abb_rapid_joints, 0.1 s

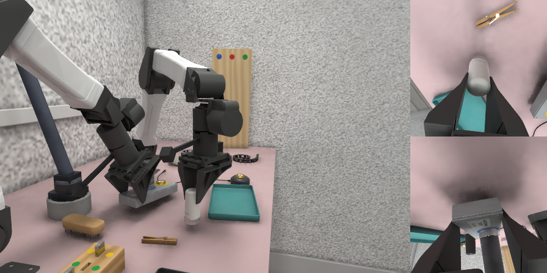R joints 76 2 124 24 95 7, 153 38 42, 20 47 -86, -93 37 -1, 64. L joints 45 27 81 71 90 105, 321 -14 78, 2 -1 -100, -87 50 -2, 32. Camera 455 -573 317, -19 97 -18, 98 19 2
T_ROB_R: MoveAbsJ [76.2,2.1,123.7,23.6,94.9,6.6], vmax, fine, tool0;
T_ROB_R: g_MoveTo 63.7;
T_ROB_L: MoveAbsJ [44.5,27.0,80.9,71.3,90.4,104.8], vmax, fine, tool0;
T_ROB_L: g_MoveTo 31.6;

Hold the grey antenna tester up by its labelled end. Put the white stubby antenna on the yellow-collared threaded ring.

T_ROB_R: MoveAbsJ [76.7,-3.3,124.1,28.9,99.0,12.2], vmax, fine, tool0;
T_ROB_R: g_MoveTo 53.5;
T_ROB_L: MoveAbsJ [44.7,25.1,78.6,72.2,90.3,104.8], vmax, fine, tool0;
T_ROB_L: g_MoveTo 21.6;
